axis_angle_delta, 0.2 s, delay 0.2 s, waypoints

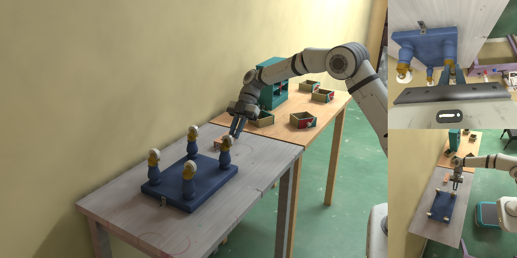R 648 -109 152, 12 67 -73, -98 18 0, 13. Camera 255 981 710, 41 -81 -42, -90 -44 -4

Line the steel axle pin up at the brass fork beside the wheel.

position: 0.4 2.1 -0.1; rotation: 1.00 0.02 -0.04 0.6; gripper: 0.0
